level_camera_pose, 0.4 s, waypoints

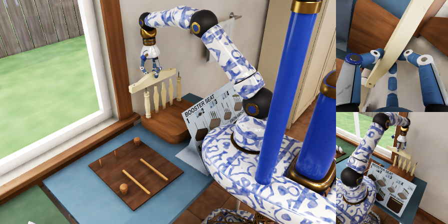R -91 555 1174, 3 100 -2, -69 4 72, 23, tips 0 -25 147, 14 9 144, -13 9 145. Base. Camera 867, -2 55 83, 100 3 0
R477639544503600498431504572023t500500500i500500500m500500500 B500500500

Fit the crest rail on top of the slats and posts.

R483637565504600498431504572007t500518492i501489498m499489498
